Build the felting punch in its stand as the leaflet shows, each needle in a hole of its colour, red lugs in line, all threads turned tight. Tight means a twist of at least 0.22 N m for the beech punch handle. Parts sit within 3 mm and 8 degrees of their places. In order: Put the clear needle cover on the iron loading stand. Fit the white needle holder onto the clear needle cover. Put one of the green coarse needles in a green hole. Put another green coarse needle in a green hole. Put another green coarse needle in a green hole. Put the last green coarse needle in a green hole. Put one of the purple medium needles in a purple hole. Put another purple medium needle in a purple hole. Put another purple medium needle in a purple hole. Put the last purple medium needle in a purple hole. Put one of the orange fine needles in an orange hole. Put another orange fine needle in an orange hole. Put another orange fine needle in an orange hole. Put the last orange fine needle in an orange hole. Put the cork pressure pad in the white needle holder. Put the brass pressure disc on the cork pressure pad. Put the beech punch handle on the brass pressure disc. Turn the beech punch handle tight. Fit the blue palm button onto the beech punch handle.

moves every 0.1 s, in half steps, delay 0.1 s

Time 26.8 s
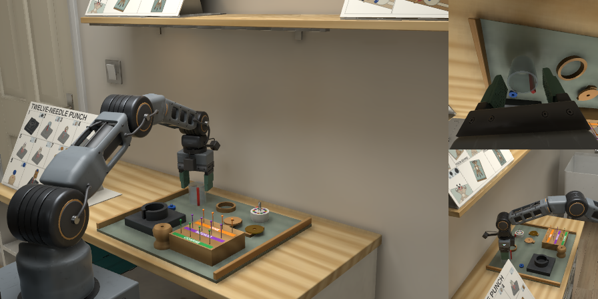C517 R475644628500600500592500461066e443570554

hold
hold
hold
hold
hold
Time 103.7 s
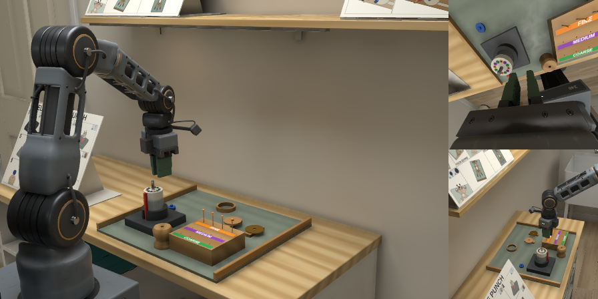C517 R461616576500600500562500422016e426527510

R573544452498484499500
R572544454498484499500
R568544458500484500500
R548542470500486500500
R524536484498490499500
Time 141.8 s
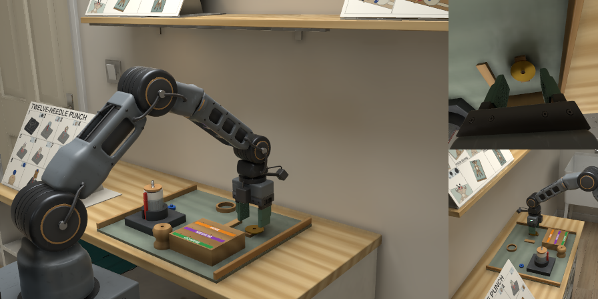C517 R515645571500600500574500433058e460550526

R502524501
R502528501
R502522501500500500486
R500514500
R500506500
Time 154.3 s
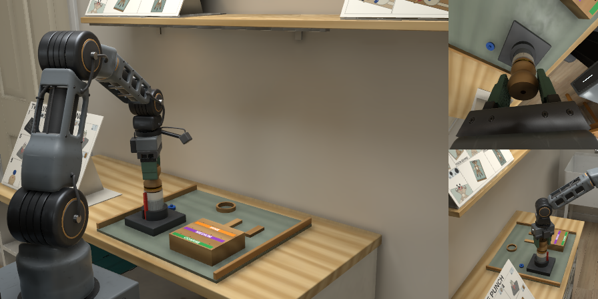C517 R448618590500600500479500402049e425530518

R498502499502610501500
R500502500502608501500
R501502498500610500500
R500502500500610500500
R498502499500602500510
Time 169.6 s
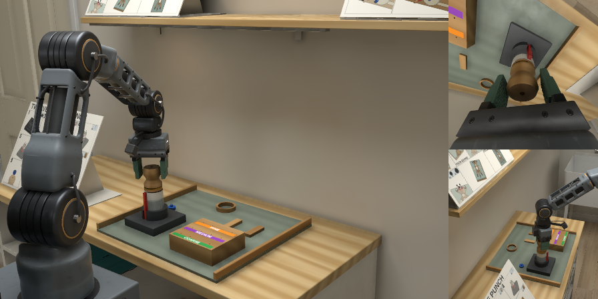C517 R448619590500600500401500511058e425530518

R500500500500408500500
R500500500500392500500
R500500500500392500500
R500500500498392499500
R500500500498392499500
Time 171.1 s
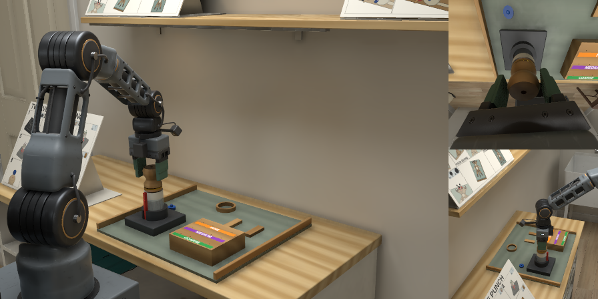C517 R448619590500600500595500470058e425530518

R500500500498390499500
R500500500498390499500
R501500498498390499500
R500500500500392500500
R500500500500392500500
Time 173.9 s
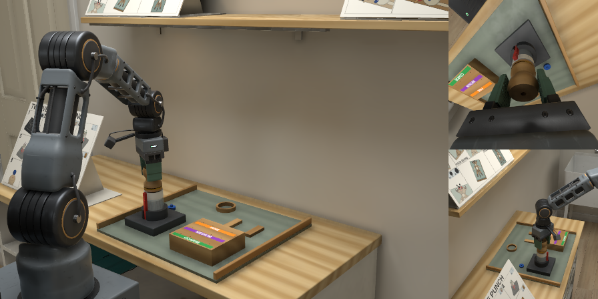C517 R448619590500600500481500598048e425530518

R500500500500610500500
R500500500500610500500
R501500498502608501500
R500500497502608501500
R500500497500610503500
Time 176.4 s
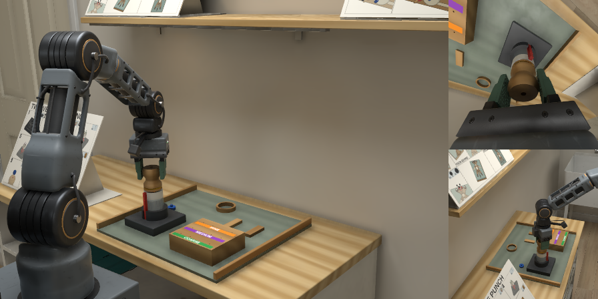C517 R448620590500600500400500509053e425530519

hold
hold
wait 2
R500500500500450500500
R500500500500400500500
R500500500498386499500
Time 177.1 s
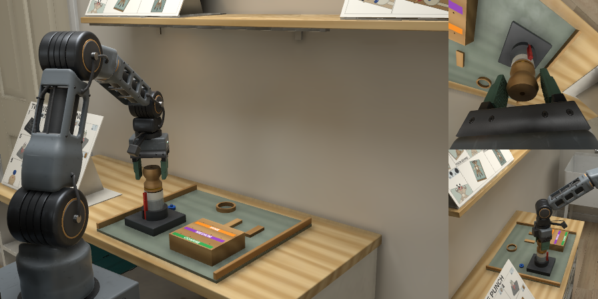C517 R448620590500600500401500485058e425530519

R500500500498384499500
R500500500500382500500
R500500500500382500500
R501500498500382500500
R500500500498382499500
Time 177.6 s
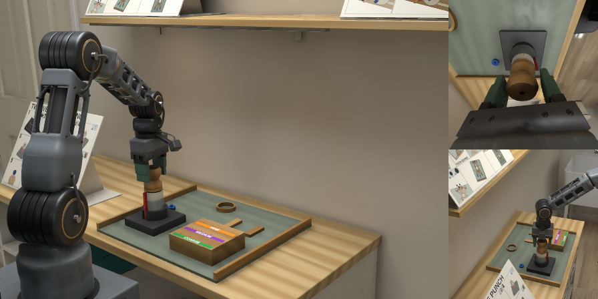C517 R448620590500600500469500405058e425530519

R500500500498380499500
R500500500500380500500
R500500500500384500500
R500500500498384499500
R500500500498384499500
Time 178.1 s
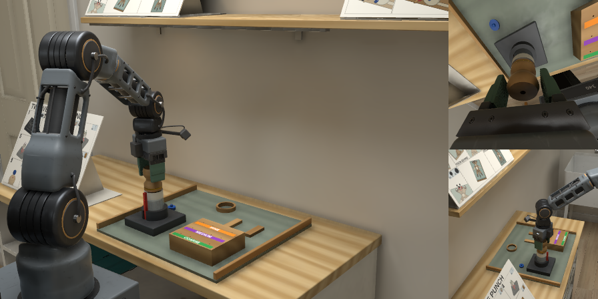C517 R448620590500600500572500431058e425530519

R500500500500382500500
R500500500500382500500
R500500500498380499500
R500500500498382499500
R500500500500382500500
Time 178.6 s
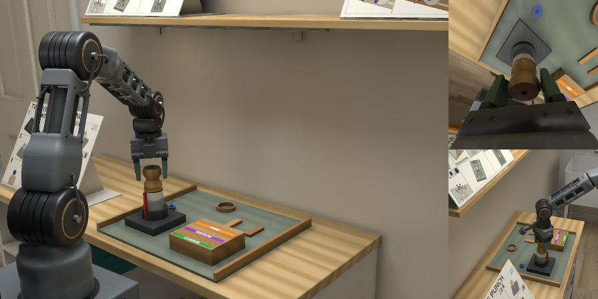C517 R448620590500600500593500536058e425530519

R500500500500382500500
R500500500498382499500
R500500500498384499500
R500498500500384500500
R501498498500384500500
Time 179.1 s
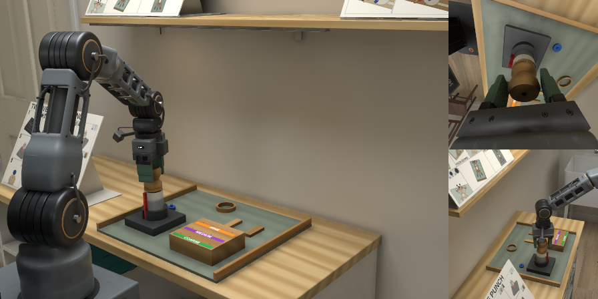C517 R448620590500600500508501600058e425530519

R501500498501384498500
R500500500501382498500
R500500500498390499460
R500500500498428499460
R500500500500470500460
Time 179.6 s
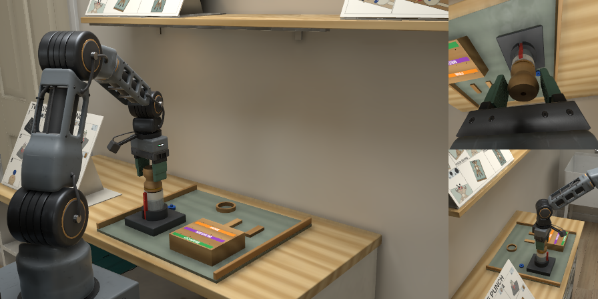C517 R448619590500600500421500562058e425530518

R500500500
R500500500500498500460
R500500500500500500490
R500500500500502500490
R500500500500502500490
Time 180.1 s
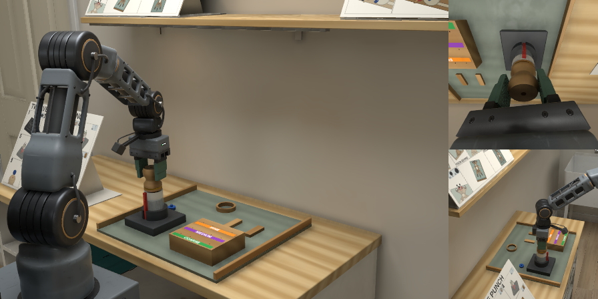C517 R448620590500600500414500551048e425530518

hold
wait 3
R500500500500542500500
R500500500500584500500
R500500500500598500500
R500500500500600500500
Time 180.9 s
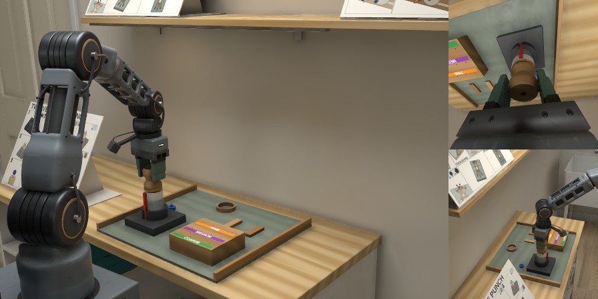C517 R448620590500600500441500581048e425530519

R500500500502600501500
R500500500502600501500
R500500500502600501500
R500500500500600503500
R501502498500600503500
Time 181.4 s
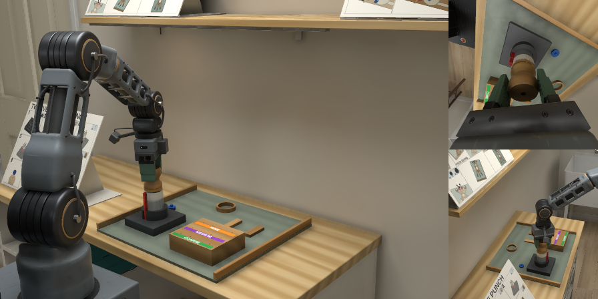C517 R448620590500600500532500595048e425530519

R501502498500598500500
R500502497500598500500
R500502497500600500500
R500502497500600503500
R498502499500598503500
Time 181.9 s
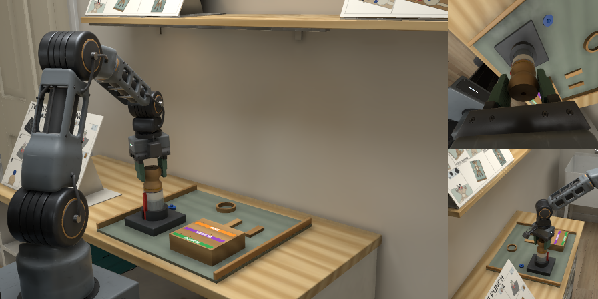C517 R448620590500600500593499538048e425530518

R498502499499600502500
R498502499499602502500
R498502499502600501500
R498502499502600501500
R500502500502598501500
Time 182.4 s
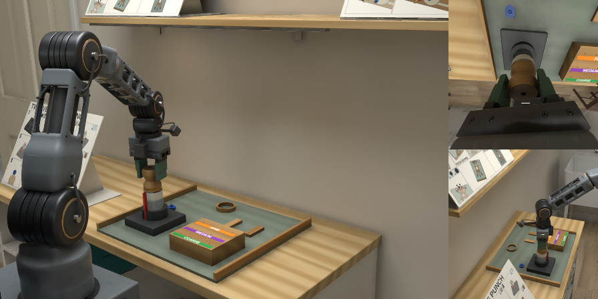C517 R448620590500600500579500439048e425530518

R500502500500596503500
R500502500502572501500
R498502499500546500500
R500502500500534500500
R500502500500532500500
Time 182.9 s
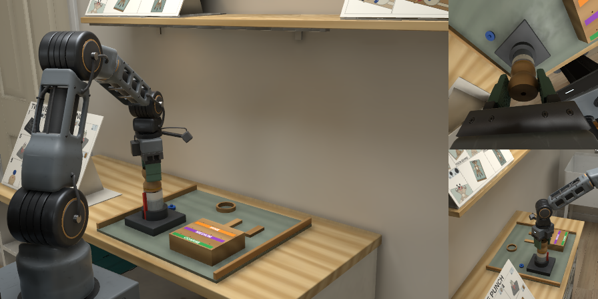C517 R448620590500600500524500403048e425530519

R500502500500532500500
R500502500500530500500
R500502500502530501500
R500502500502532501500
R497502500500532500500
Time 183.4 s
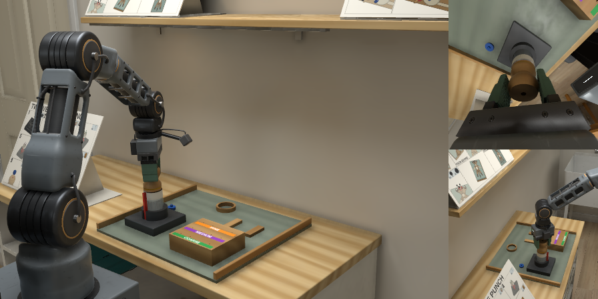C517 R449620590500600500494500400048e425530519

R499502502500532500500
R500502500502532501500
R500502500502532501500
R499502502500532500500
R499502502500532500500
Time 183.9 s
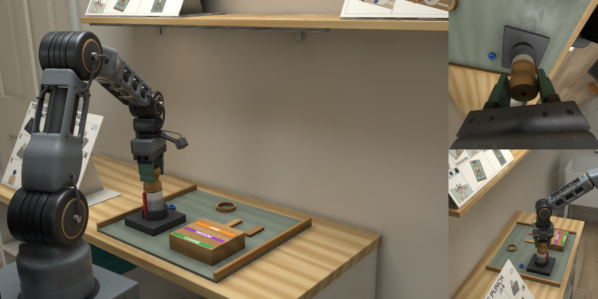C517 R449620590500600500465500406048e425530519

R500500500500498500500
hold
hold
hold
hold
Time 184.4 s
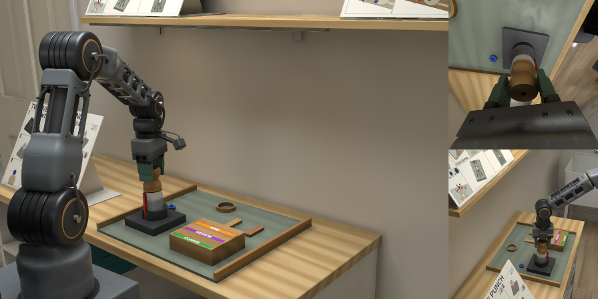C517 R448620590500600500463500407048e425530519

R500500500500494500500
R500500500500490500512
R500498500498492499500
hold
hold
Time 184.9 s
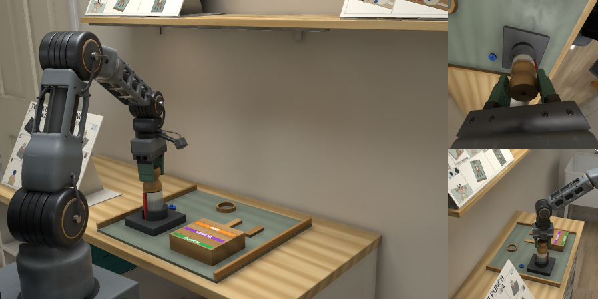C517 R448620590500600499468499405050e425530519

hold
R500498500
hold
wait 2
R500478500
R500452500
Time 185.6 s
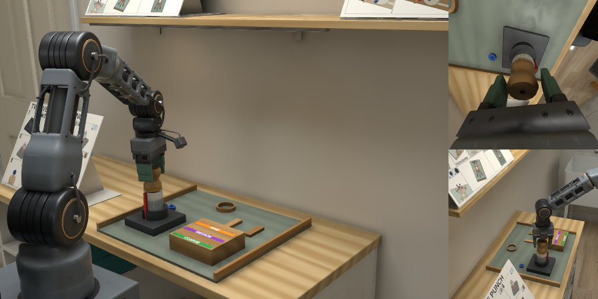C517 R448619590500600499468499405060e425530518

R502428501
R505418507500496500460
R512440523500472500460
R517474539500448500460
R522506554500436500461
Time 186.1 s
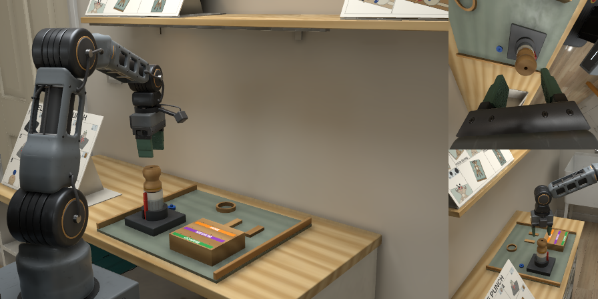C517 R450602593500600500482500402052e424530517

R524524558498432499500
R527540561498430499500
R527550561500430500500
R527558558500430500500
R522566551500436500500
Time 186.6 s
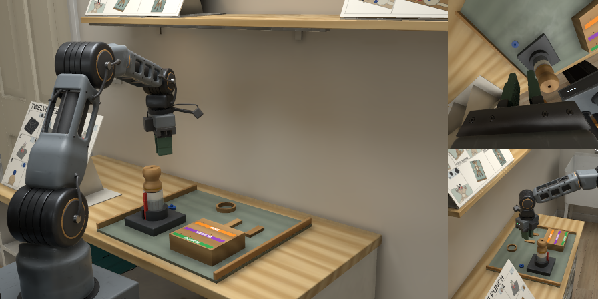C517 R457611609500600499545499411018e431540534

R515580534500456500500
R507590517501478498500
R503596505501486498500
R502592501500488500500
R501572498500492500500
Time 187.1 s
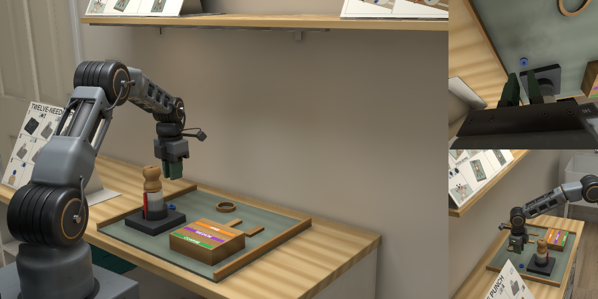C517 R460634616500600499571499429018e434551544

R500550497502494501500
R498524499
R500508500
hold
hold
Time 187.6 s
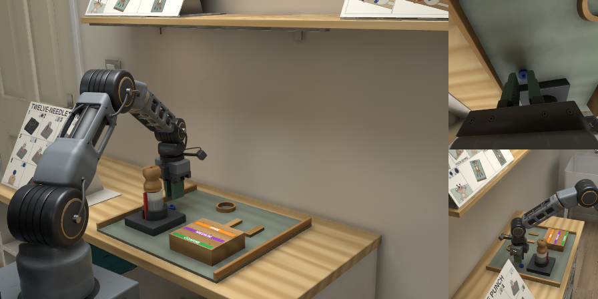C517 R460644616500600500573500432018e435553546

R500512500
R499526502
R499530502
R500524500500500500482
R501514498
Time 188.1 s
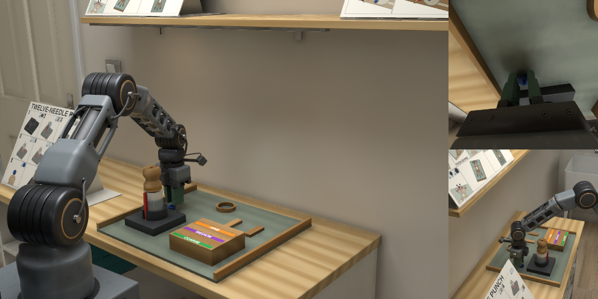C517 R459649616500600500573500432018e436556548

R500506500
R500502500
hold
hold
hold
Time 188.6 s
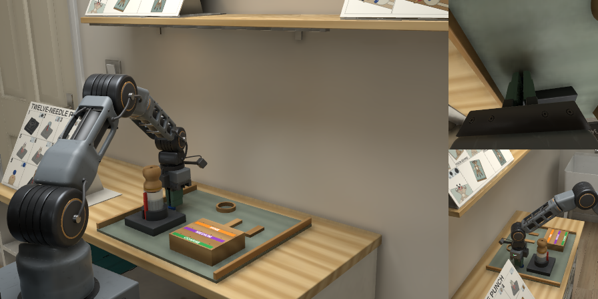C517 R460650616500600500573500432006e436556548

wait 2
R500476500
R500448500
R500420500
R498406499
R498398496
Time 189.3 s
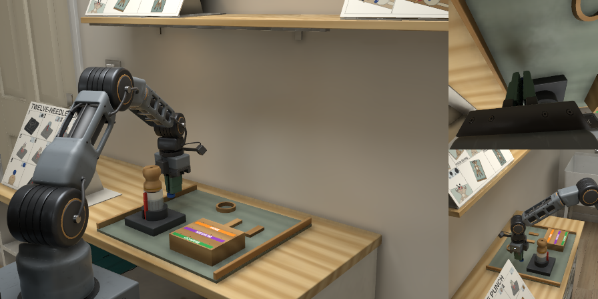C517 R459634616500600500573500432006e434550543

R497400492501498498500
R493414483504484498500
R488432477510468501500
R488452474516450503500
R488464474520438501500
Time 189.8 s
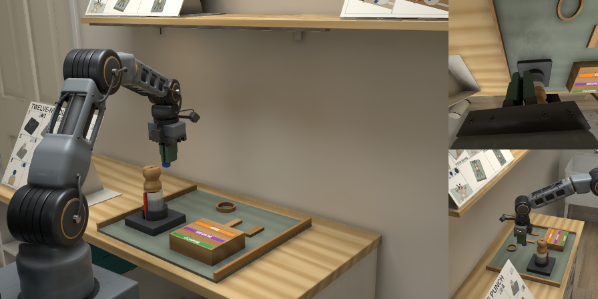C517 R457613611499600508587505451006e430538531

R485470474521432500500
R484474473523432501500
R484476467521432503500
R483476464520432501500
R482476463521430500500
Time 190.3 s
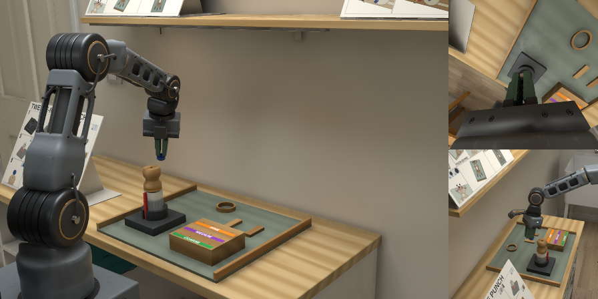C517 R453606603486596525598510516006e428530517

R480478462523430501500
R480478462521430503500
R482480463523432504500
R487488470529442509500
R491498476533458520500
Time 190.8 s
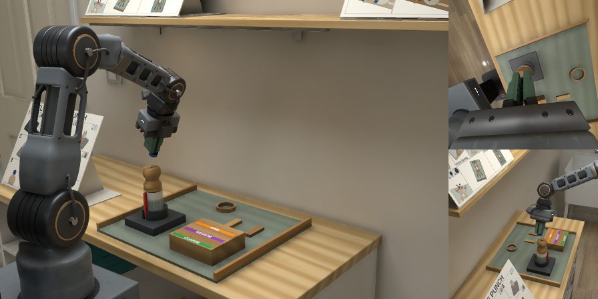C517 R448600593464587532570502571006e426527508

R495504485538476536500
R498508490543492551500
R502510494546498556500
R505512497546500556500
R507512495544500557500
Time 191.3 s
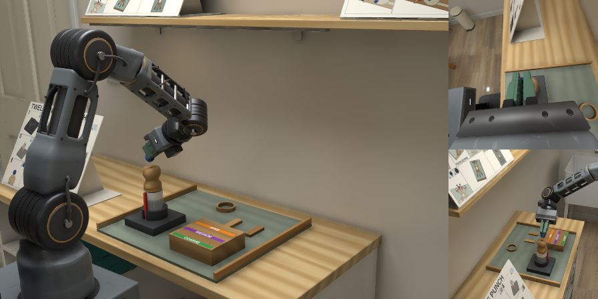C517 R448602590429544556562500579006e437530512

R508510494543500554500
R507506495535502542500
R505506497525500529500
R503502497512500516500
hold
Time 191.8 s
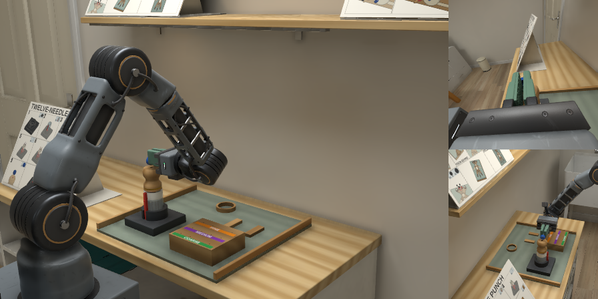C517 R450604589422501563563500578006e449539520

R498500499
hold
hold
hold
R499504502
R499508504500498500531
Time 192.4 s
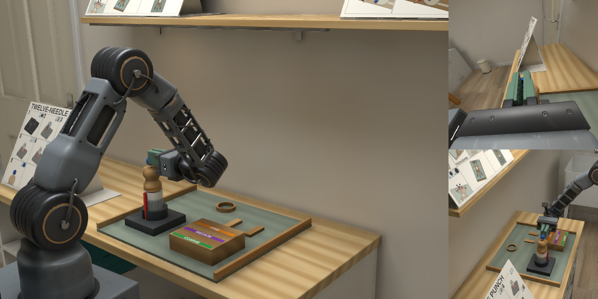C517 R449604589422501563563500578006e449539520

R499508504
hold
hold
hold
hold
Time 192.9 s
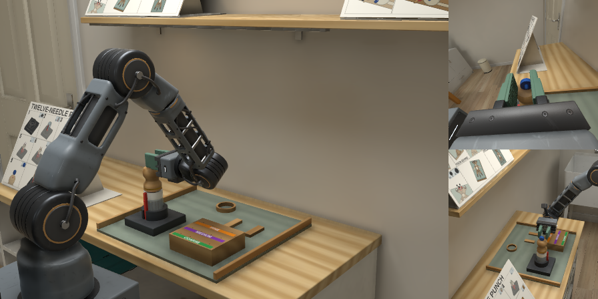C517 R449605589421501562562500579035e450540521

hold
hold
hold
R500500500495500493500
R499500502488500484500
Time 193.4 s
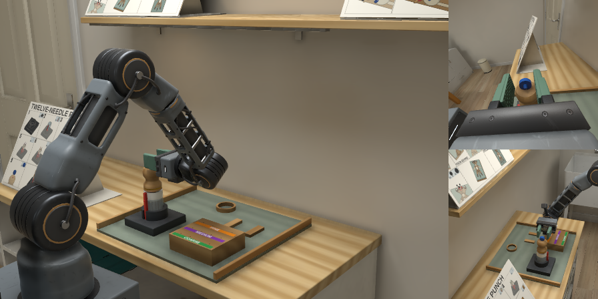C517 R449605589422503562562500578037e449539521

R495498503475500471500
R492500506467500458500
R492500506464500453500
R493500508464500453500
R495502506464500456500
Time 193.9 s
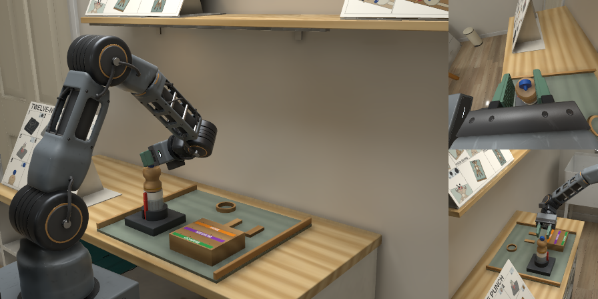C517 R447606591431549554562500579037e437531513

R495504506463502454500
R493504508464502453500
R492504506464500453500
R493508505463500454500
R496510505463500454500
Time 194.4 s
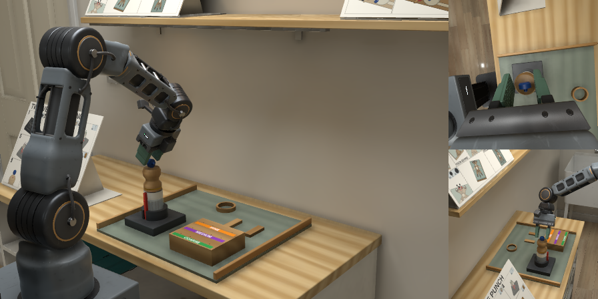C517 R445607592462588530562500578037e427528511

R497510503464500453500
R499512502466500457500
R499510502474500466500
R500506500481500476500
R501502498
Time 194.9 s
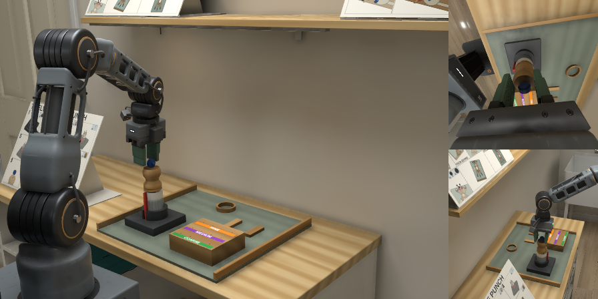C517 R445610593496600504562500579037e423529516

R500502500497500497500
hold
R500500500
R501500498498500499500
R501502496494500492500
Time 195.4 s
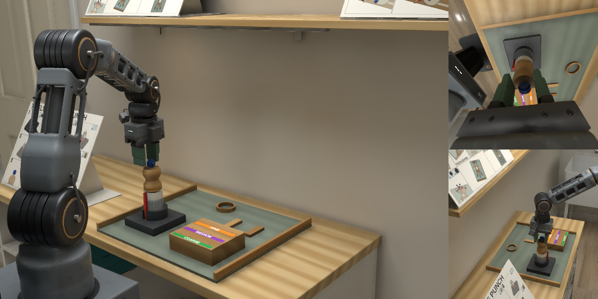C517 R445610593498600502562500579037e423529517

R500506494491500486463
hold
R501504498497500497500
hold
hold
